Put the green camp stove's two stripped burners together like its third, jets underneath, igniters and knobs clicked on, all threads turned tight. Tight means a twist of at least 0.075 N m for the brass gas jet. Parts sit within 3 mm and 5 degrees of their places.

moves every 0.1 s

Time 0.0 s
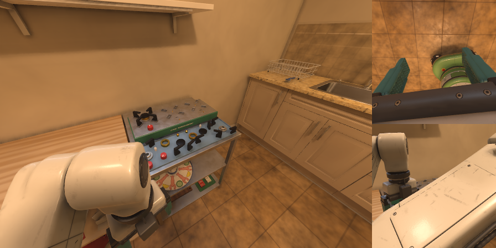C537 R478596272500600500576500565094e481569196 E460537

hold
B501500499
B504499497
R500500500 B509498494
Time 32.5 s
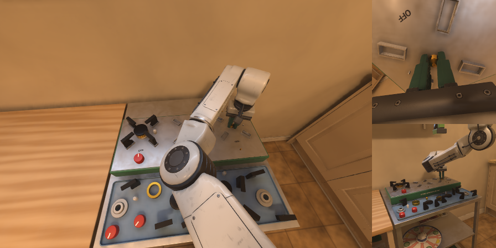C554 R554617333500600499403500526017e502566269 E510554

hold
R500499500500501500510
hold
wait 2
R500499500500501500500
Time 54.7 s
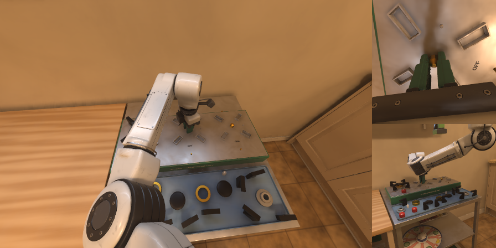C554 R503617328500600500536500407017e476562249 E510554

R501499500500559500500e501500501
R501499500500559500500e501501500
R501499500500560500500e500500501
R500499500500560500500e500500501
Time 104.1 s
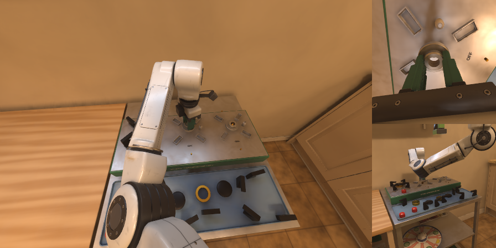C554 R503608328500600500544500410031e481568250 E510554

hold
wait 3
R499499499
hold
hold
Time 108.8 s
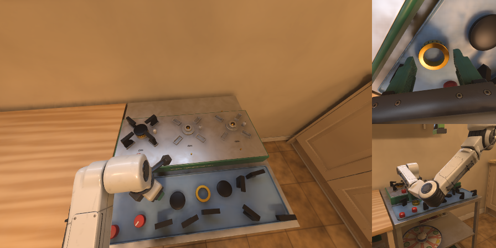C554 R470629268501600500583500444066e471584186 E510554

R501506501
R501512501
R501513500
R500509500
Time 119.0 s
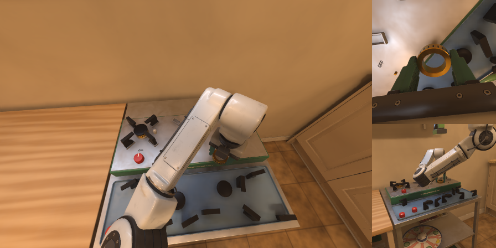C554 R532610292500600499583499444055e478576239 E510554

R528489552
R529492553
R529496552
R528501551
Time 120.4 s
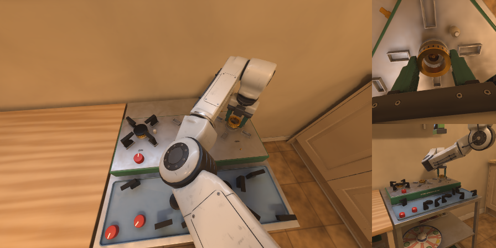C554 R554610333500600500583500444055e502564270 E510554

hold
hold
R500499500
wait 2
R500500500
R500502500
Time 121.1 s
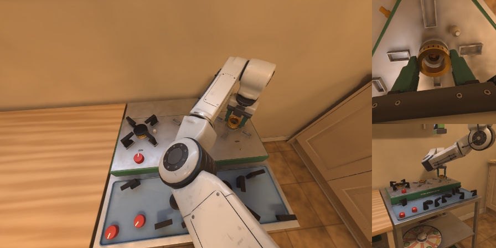C554 R554611333500600500583500444055e502564270 E510554

R500504500
R500506500
R500507500
R500507500
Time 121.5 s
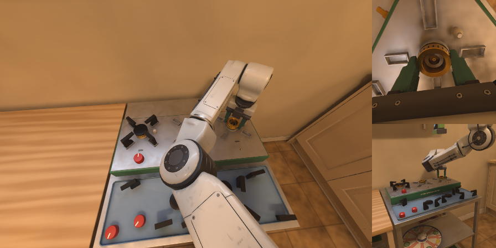C554 R554614333500600500583500444055e502565269 E510554

hold
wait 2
R500501500500500500510
R500501500500500500509
hold
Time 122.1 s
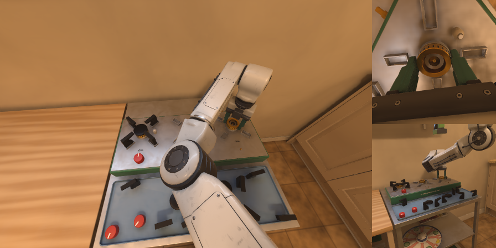C554 R554615333500600500583500444062e502565269 E510554

hold
hold
hold
R500493498e501501500
R500482497
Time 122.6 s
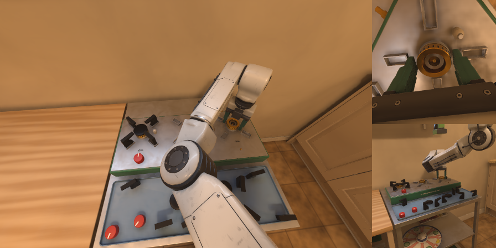C554 R554614333500600500583500444064e502566269 E510554

R497475487
R491474470500501500500
R488479454500503500507
R486484445499504500500
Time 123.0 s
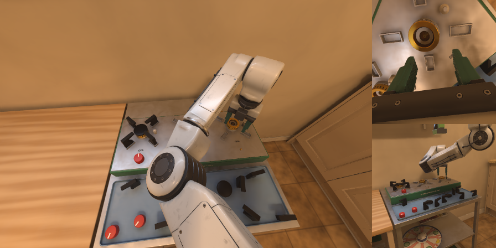C554 R551604322500600501582500442064e494566264 E510554

R485490442499504500500e473516468
R485495441499505500500e475519465
R485501440499505500500
R485507440499505500500
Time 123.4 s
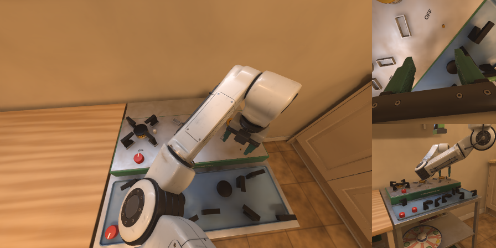C554 R544602297500600501578500437071e483573249 E510554

R486515443499505500500e474510457
R486525447499504500500e474506454
R488536455499504500500
R492546466499504500500
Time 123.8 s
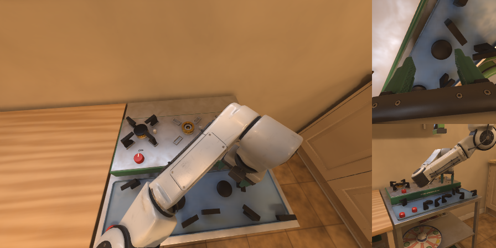C554 R539612275500600501573500432071e474578230 E510554

R496547479
R498539491
R499525498
R500511500
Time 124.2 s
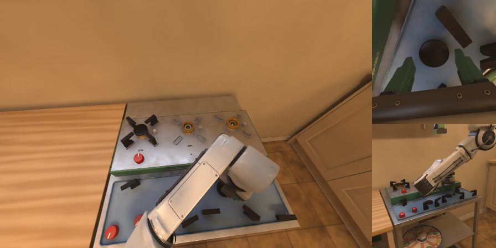C554 R537628270500600500572500431071e474584219 E510554

hold
hold
hold
hold
R500505499
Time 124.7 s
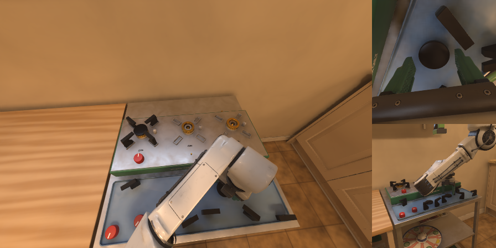C554 R538629270500600500572500431071e474584219 E510554

R500510499
R500511500
R500508500
hold
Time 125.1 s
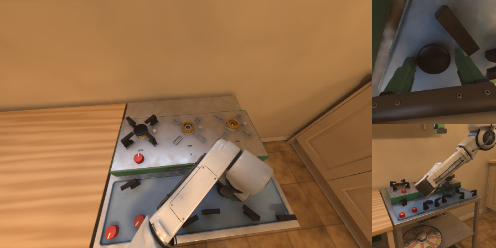C554 R538633269500600500572500431071e474585217 E510554

hold
hold
R500500500500500500478
hold
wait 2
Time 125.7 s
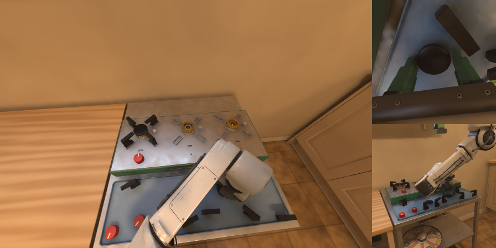C554 R538633270500600500572500431063e474585217 E510554

hold
hold
hold
hold
R500499500500500500490
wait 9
R500484500
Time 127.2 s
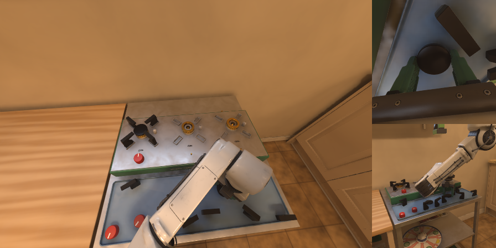C554 R537633269500600500572500431057e474585217 E510554

R501467501
R502453506
R504445514
R507447527
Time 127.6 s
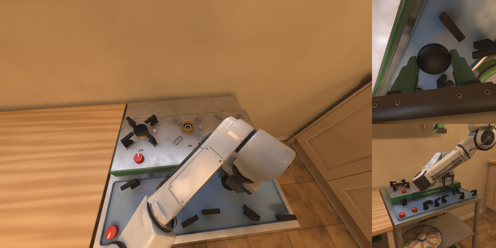C554 R539612274500600500572500431057e474580226 E510554

R510455539
R513466549
R515475554
R516484558
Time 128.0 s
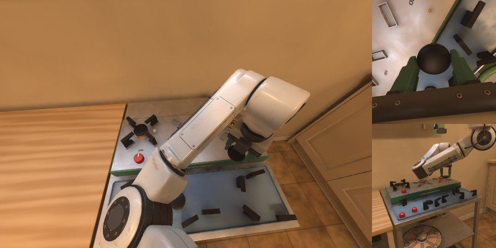C554 R544599295500600499572499431057e480569248 E510554

R515491560
R515498561
R515504561e531489532
R514510558e534496528
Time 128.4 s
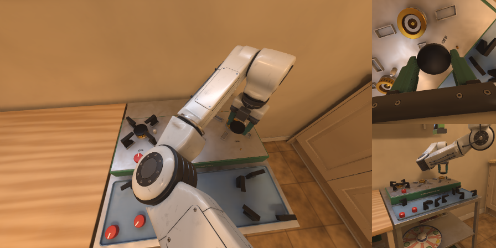C554 R550598317500600499572499431057e491561264 E510554

R513516551e533500522
R508520534
R503522517
R499515506
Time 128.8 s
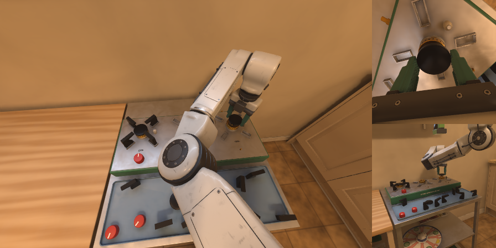C554 R554607333500600499572499431057e501562271 E510554

R499506501501500500500
hold
hold
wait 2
R500502500
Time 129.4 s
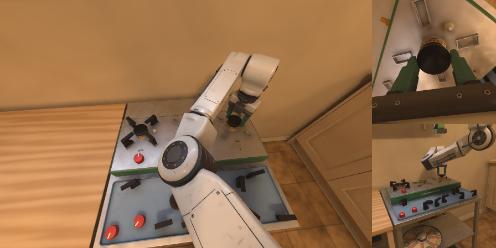C554 R554607333500600500572500431057e501562270 E510554

R500505501
R500508501
R500508500
R500505499
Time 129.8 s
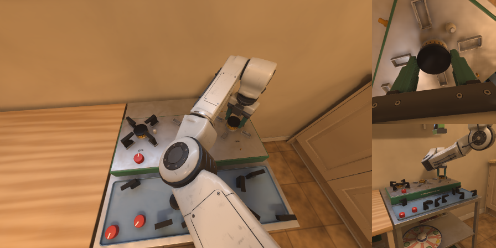C554 R554611333500600500572500431057e502564270 E510554

hold
hold
R500501500500500500510
hold
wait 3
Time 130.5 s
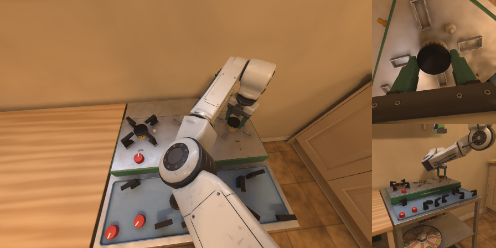C554 R554611333500600500572500431058e502564270 E510554

hold
hold
hold
R498493498
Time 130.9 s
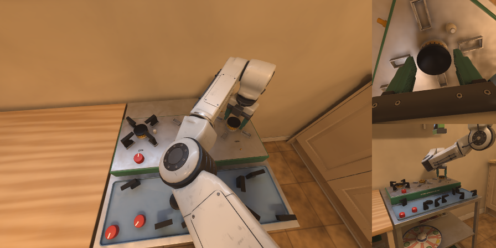C554 R554611333500600500572500431067e502564270 E510554

R496482495
R487477484500500500504
R474482469
R463490457e462513466
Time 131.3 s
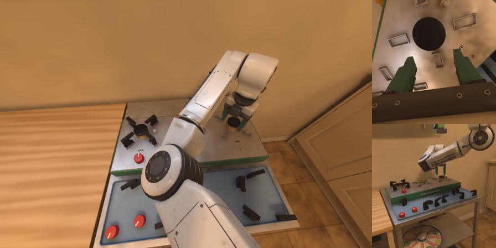C554 R546603324500600501572500431067e494563265 E510554

R460497451e462518458
R459502450
R458506450
R458509450
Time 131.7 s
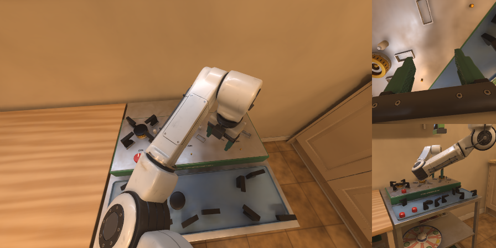C554 R529604303500600501572500431071e478570246 E510554

R459510450
R460512450
R460515451e483515436
R460518452
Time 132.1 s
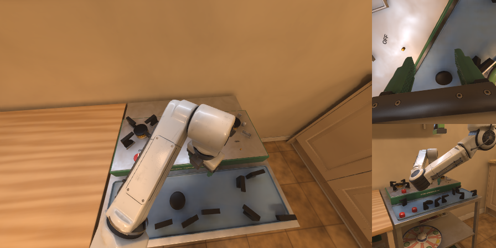C554 R512610282500600501572500431071e469576220 E510554

R460521452
R462525454
R465529458
R472531467
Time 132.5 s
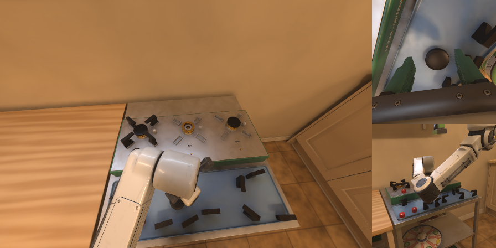C554 R496621264500600500572500431071e467580191 E510554

R483529479
R492521490
R497510496
hold
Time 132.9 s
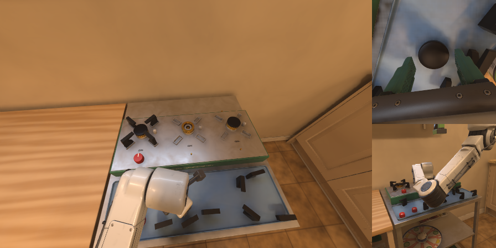C554 R493629260500600500572500431071e470581181 E510554

hold
hold
R500505501
R500511501
R500511500
